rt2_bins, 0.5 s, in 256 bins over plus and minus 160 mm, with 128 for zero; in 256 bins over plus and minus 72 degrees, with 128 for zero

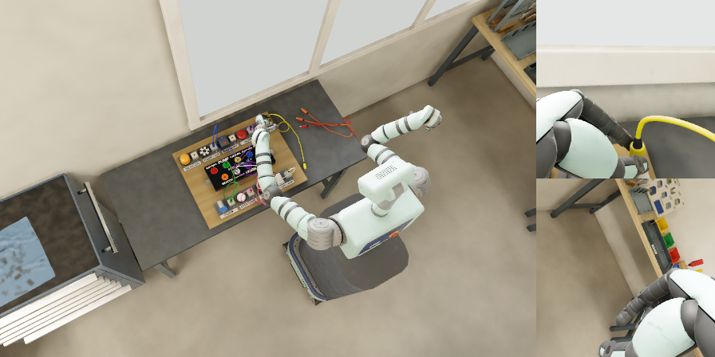R 270 -520 1059, -25 -4 -97, 17 -99 0, 11, tips 13 23 104, 13 55 105, 5 37 62. L 724 94 891, 17 -72 -67, -98 -20 -2, 2, tips 13 -29 104, 13 -49 106, 5 -38 53. Base. Camera -61 668 2694, 26 -22 -94, -47 -88 7

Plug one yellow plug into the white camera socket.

0 128 128 128 128 128 128 222 128 128 128 128 128 128 128 128 128 127 128 122 128 128 128 255 129 126 127 129 130 127 128 128 128 128 128 128
